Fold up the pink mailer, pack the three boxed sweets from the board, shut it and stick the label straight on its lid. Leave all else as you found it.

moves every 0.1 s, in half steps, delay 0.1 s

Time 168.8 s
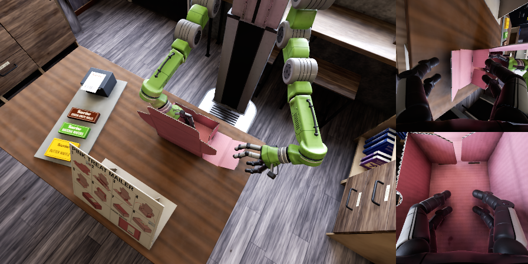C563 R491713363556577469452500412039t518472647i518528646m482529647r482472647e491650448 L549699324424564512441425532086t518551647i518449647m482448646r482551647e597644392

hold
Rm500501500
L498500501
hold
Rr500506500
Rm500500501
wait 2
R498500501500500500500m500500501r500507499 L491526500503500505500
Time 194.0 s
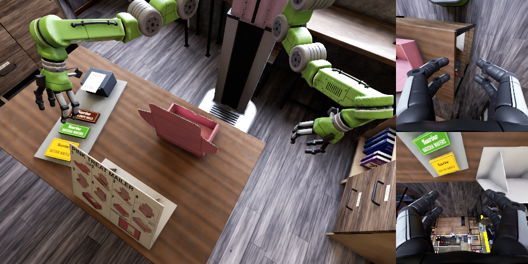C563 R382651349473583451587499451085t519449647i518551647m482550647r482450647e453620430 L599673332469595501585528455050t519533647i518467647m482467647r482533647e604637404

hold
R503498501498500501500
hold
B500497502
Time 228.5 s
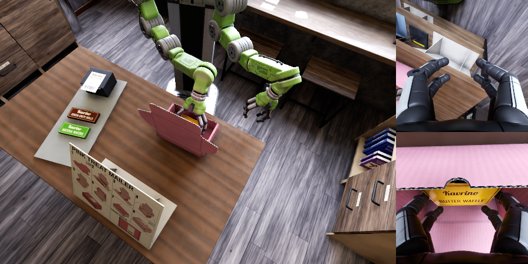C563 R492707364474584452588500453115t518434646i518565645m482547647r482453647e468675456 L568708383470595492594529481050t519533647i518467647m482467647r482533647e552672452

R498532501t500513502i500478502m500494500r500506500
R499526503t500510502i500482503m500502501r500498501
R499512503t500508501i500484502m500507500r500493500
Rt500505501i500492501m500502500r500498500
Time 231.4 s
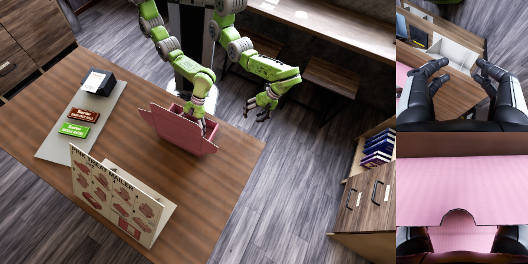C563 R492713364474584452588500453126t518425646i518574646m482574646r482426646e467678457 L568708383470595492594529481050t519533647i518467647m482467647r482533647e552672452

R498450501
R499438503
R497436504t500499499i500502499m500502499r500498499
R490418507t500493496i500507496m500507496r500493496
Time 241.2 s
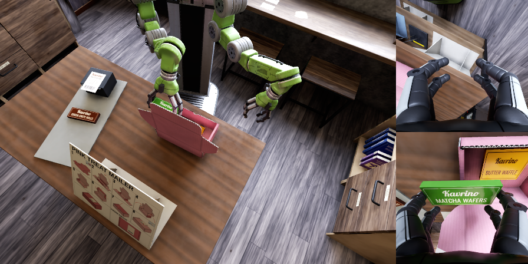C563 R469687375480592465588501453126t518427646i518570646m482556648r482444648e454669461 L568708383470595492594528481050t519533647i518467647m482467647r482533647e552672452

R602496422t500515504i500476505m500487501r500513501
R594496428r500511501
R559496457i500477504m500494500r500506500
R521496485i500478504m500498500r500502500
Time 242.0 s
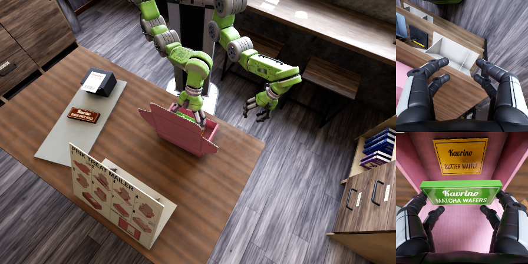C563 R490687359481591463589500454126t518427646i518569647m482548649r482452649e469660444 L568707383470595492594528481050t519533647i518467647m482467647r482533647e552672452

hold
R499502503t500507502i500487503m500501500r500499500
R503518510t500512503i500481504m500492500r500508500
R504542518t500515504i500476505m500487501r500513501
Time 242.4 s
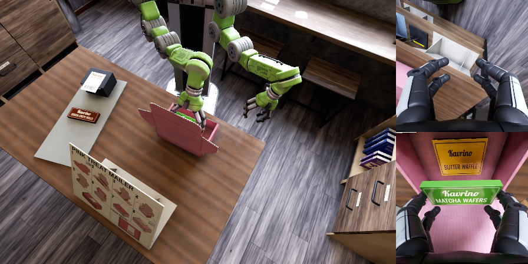C563 R490687359481591464589500454126t518428646i518570646m482555648r482446648e469661444 L568708383470595492594529481050t519533647i518467647m482467647r482533647e552672452

R507554523
R506552521
R504546513t500514503i500479504m500499500r500501500
R501538506t500512503i500483504m500504500r500496500
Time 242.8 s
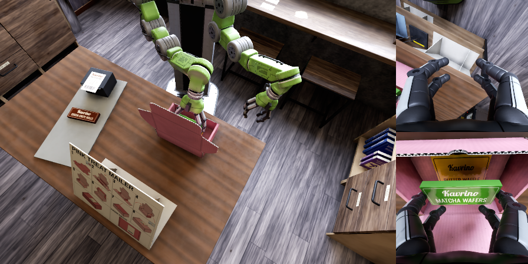C563 R492698363481591464589500454125t518428646i518568647m482543649r482457649e468668448 L568708383470595492594529481050t519533647i518467647m482467647r482533647e552672452

R499534503t500509502i500487503m500508499r500492499
R499534503t500507502i500489502m500510499r500490499
R498534501t500506502i500492502m500510499r500490499
R498532501t500505502i500493502m500508499r500492499
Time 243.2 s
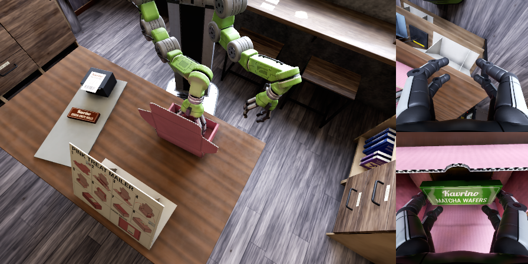C563 R492706363481591464589500454126t518427645i518570646m482551648r482449648e468672449 L568708383470595492594529481050t519533647i518467647m482467647r482533647e552672452

R497520504t500508502i500489503m500501500r500499500
Rt500507502m500497500r500503500
Rt500502501i500496501m500498500r500502500
Rt500499500i500501500m500501500r500499500
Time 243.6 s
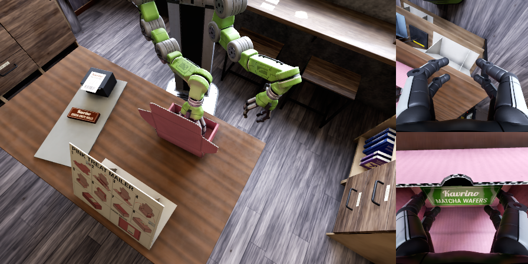C563 R492710363481591464589500454126t518428646i518570646m482554648r482446648e467675450 L568708383470595492594529481050t519533647i518467647m482467647r482533647e552672452

Rt500498500m500503500r500497500
Ri500502500m500503500r500497500
Rt500498499i500502500m500503500r500497500
Rt500497499i500505499m500508500r500492500
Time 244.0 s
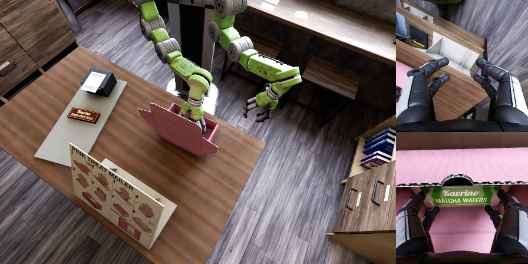C563 R492710363481591464589500454126t518425645i518572646m482556648r482444648e467675450 L568708383470595492594529481050t519533647i518467647m482467647r482533647e552672452

Rt500495500i500509496m500517499r500483499
Rt500495498i500511494m500519496r500481496
Rt500498499i500507496m500514496r500486496
Rt500500499i500502499m500507497r500493497
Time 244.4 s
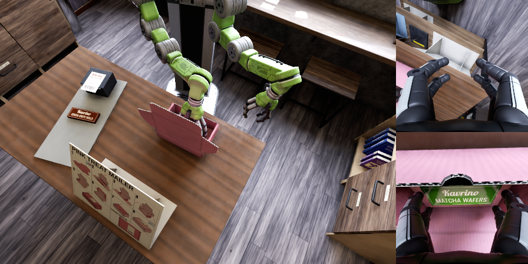C563 R492710363481591464589500454126t518419644i518582642m482574646r482426646e467675450 L568708383470595492594529481050t519533647i518467647m482467647r482533647e552672452

Rt500501500i500498501
Ri500496502
Rr500499499
hold
Ri500499501
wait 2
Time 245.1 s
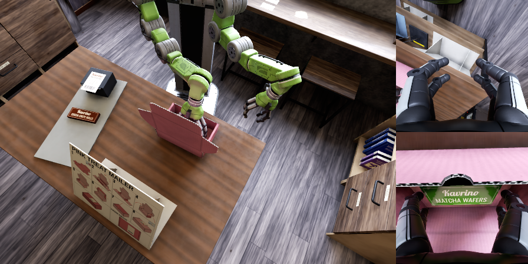C563 R492710363481591464589500454126t518420644i518580643m482579644r482421643e467675450 L568708383470595492594529481050t519533647i518467647m482467647r482533647e552672452

hold
hold
R497496504
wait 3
R499474503
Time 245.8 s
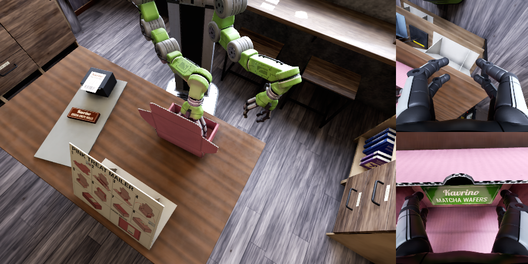C563 R492709363481591464589500454126t518420644i518580643m482579644r482420643e467675450 L568708383470595492594529481050t519533647i518467647m482467647r482533647e552672452

R499450503
R499436503
R494438505t500498499i500502499m500503498r500498499
R479428515t500493496i500507496m500507495r500493496
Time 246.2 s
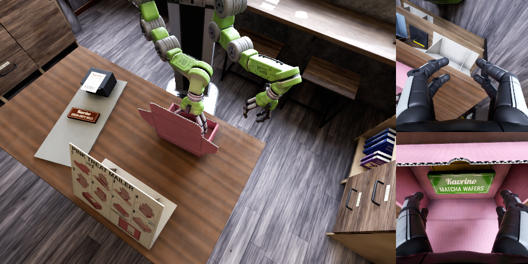C563 R492700363481591463589500454126t518420643i518580643m482579644r482420643e468671449 L568708383470595492594529481050t519533647i518467647m482467647r482533647e552672452

R455420531
R425442551t500496497r500495497
R403472566i500502498
R392494574
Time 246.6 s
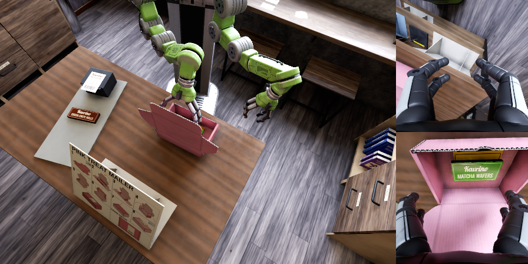C563 R481687370482591463589499454126t518414640i518586640m482586639r482414640e464667453 L568708383469595492594529481050t519533647i518467647m482467647r482533647e552672452

R390498575
R392500574
R392500574
R392502574
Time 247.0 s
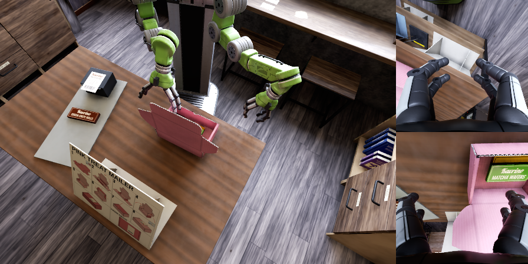C563 R458686385482591462589499454126t518414639i518586639m482586639r482414639e451673467 L568708383469595492594529481050t519533647i518467647m482467647r482533647e552672452

R389502573e461542547 Le500498500
R385502564e465538538 Le500496500
R380502551e467520532
R377502531507496501500e466504513
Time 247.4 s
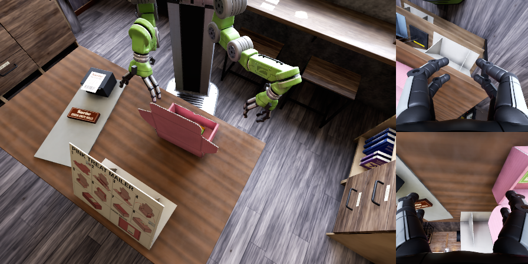C563 R435686399482591462589499454126t518414639i518587639m482586639r482414639e442680478 L568708383469595492594529481050t519533647i518467647m482467647r482533647e552671452

R373502510509492500500
R371502484508488498500
R375502464508488498500
R377502454508486498500
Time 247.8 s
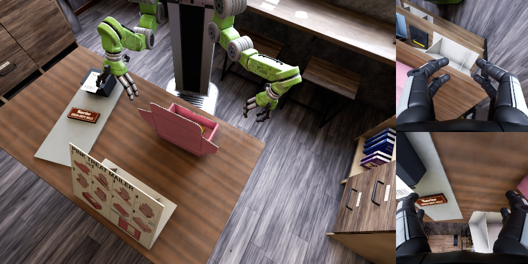C563 R409687398486593466592500461126t518414639i518587639m482586639r482413639e434680477 L568708383469595492594529481050t519533647i518467647m482467647r482533647e552671452

R379500451508486498500e436468436
R381500450508486498500
R381500450506486499500
R381500450506486499500
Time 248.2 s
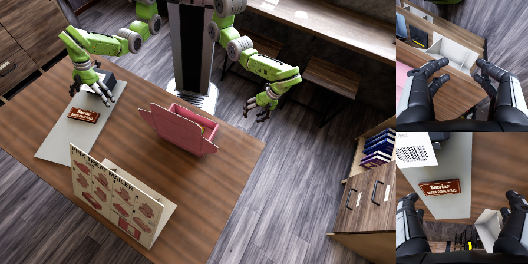C563 R388687389491595472595500469126t518414639i518587639m482586639r482413639e421673463 L568707383470595492594528481050t519533647i518467647m482467647r482533647e552671452

R389498453504488500500
R429498471501492502500
R473498491
Re504484509
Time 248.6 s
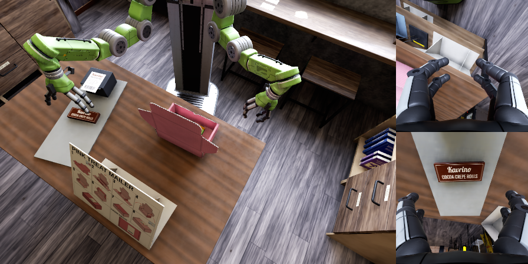C563 R366688379495597476598499478126t518414639i518587639m482586639r482413639e406665451 L568708383470595492594528481050t519533647i518467647m482467647r482533647e552671453

Re508482507
Re505482506
R500502500500500500500
hold
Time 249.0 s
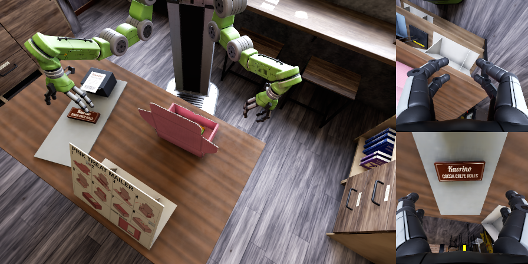C563 R367687379494597475598500478126t518414639i518587639m482586639r482413639e407666451 L568708383470595492594529481050t519533647i518467647m482467647r482533647e552671453

R499504503t500498499i500501499m500502499r500499499
R498528505
R496554509t500499499r500499499
R494570510r500499499
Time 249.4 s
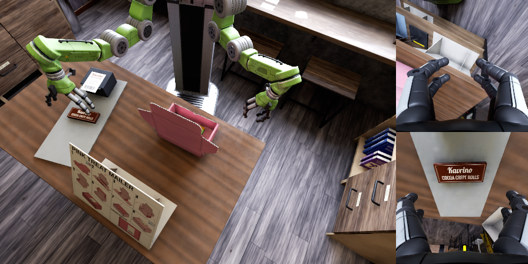C563 R366692380494597475598500478126t518412638i518587638m482587638r482413639e407667451 L568708383470595492594528481050t519533647i518467647m482467647r482533647e552671453

R494568510
R497556508
R498542505
R499534503
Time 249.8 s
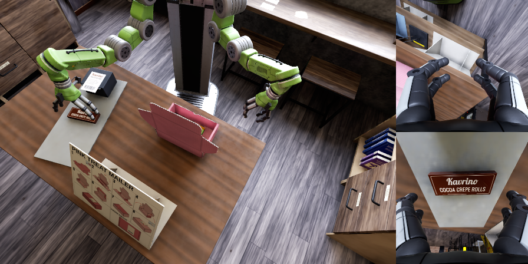C563 R365705381494597475598500478126t518412638i518587638m482588638r482412638e408676454 L568708383470595492594528481050t519533647i518467647m482467647r482533647e552671453

R501534502
R501534502
R501532502
R501520502
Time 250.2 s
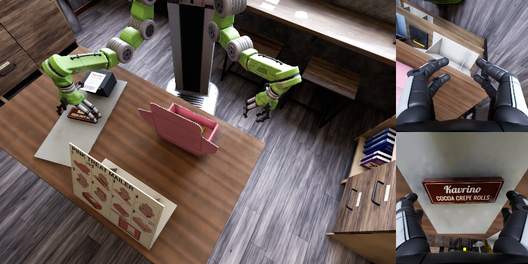C563 R365712381494597475598500478126t518412638i518587638m482588638r482412638e408681456 L568708383470595492594528481050t519533647i518467647m482467647r482533647e552671453

hold
hold
Rt500503502i500498501m500496502r500503502
Rt500509506i500493505m500490506r500509506
Rt500512508i500489507m500487508r500512508
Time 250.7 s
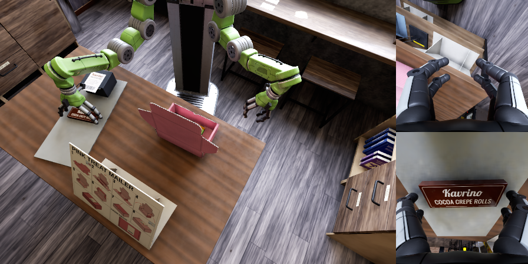C563 R365714381494597475598500478126t518414639i518587638m482586639r482414639e409682456 L568708383470595492594528481050t519533647i518467647m482467647r482533647e552671453

Rt500511506i500489507m500489506r500512507
Rt500509503i500489505m500489503r500513504
Rt500500499i500502498m500489501r500513501
Ri500495502m500498501r500503501
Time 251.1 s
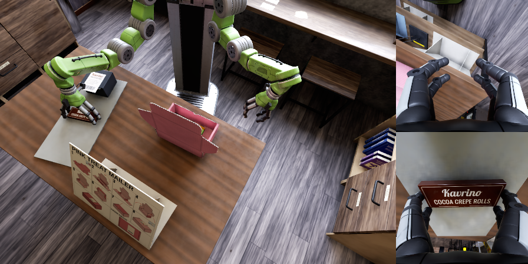C563 R365714381494597475598500478126t518424645i518578644m482573646r482429647e409682456 L568708383470595492594528481050t519533647i518467647m482467647r482533647e552671453

Rt500504502i500487505m500495503r500503503
Rt500510503i500479507m500492504r500512505
Rt500511503m500490503r500515504
Rt500517506i500476507m500489502r500517502
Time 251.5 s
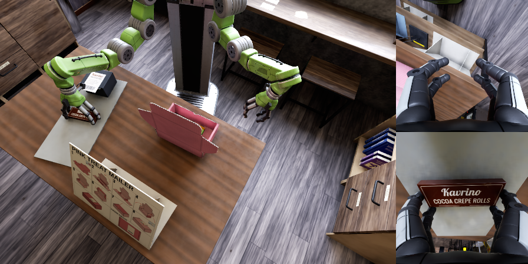C563 R365714381494597475598500478126t518424645i518576645m482565649r482438650e409682456 L568708383470595492594528481050t519533647i518467647m482467647r482533647e552671453

Ri500476507m500494501
Rt500515505i500477507m500498500
Rm500501500
hold
